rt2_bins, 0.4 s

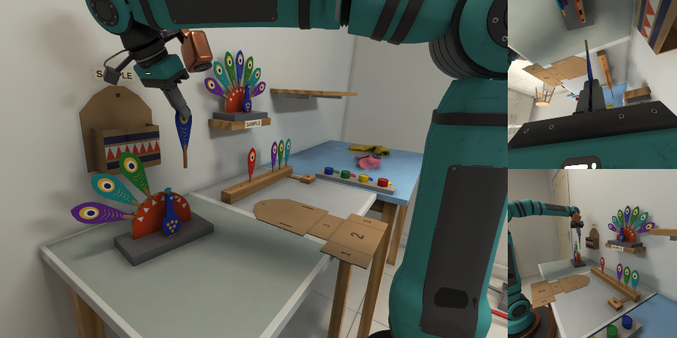R 580 58 1090, -5 -52 -85, 99 -10 0, 3. Camera 98 458 1150, 55 -78 -29, -81 -59 4

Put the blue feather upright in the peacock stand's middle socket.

0 133 162 110 128 129 125 255
